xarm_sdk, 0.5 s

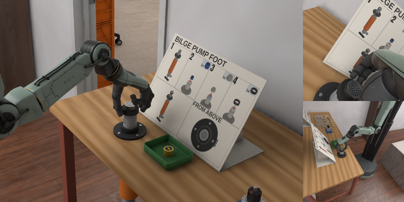R 555 -230 90, 1 -1 -100, 76 -65 2, 60, tips 19 19 149, 30 101 150, 8 95 150, -13 48 79. Base. Camera -750 -735 918, 82 28 -50, 33 -94 3
arm.set_servo_cartesian([554.6, -229.9, 90.4, 178.8, 0.1, 49.6])
arm.set_gripper_position(446)
arm.move_thumb(19.3, 18.7, 148.8)
arm.move_index(30.4, 101.4, 149.7)
arm.move_middle(8.4, 94.9, 150.0)
arm.move_ring(-13.3, 48.3, 79.3)
base.move(0.0, 0.0, 0.0)

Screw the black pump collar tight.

arm.set_servo_cartesian([557.4, -226.4, 91.3, 178.9, 0.1, 49.6])
arm.set_gripper_position(399)
arm.move_thumb(19.9, 22.6, 147.9)
arm.move_index(30.4, 99.1, 149.7)
arm.move_middle(8.4, 88.9, 149.2)
arm.move_ring(-13.3, 48.2, 79.4)
